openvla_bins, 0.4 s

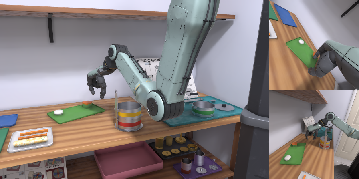R -185 19 1062, -4 89 45, -78 -30 54, 27, tips 20 25 149, 20 88 150, 8 53 89, -14 48 80. Base. Camera 433, 1 -97 -26

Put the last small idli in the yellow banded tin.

57 147 148 151 93 112 57 128 128 128 128 128 128 128 128 128 128 128 128 128 128 128
